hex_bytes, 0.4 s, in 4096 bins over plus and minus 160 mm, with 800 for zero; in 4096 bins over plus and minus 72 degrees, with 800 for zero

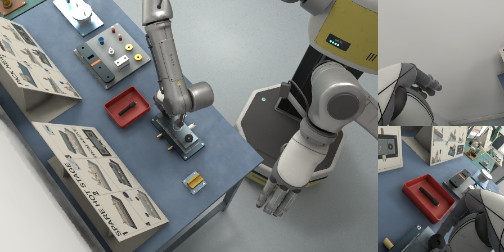R -45 1204 577, 0 100 -1, -81 1 58, 10, tips 15 32 134, 16 68 135, 7 48 68, -11 47 60. L 203 788 225, 0 100 0, 48 0 88, 104, tips 9 10 133, 25 -112 135, 7 -113 135, -11 -113 131. Camera 1280, 2 92 40, 100 -3 0

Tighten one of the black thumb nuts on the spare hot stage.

7FA7EC7FF7FA801C77FFF8008008008008008008008008008008008007FD8067FE800800800000800800800800800800800800800800800800
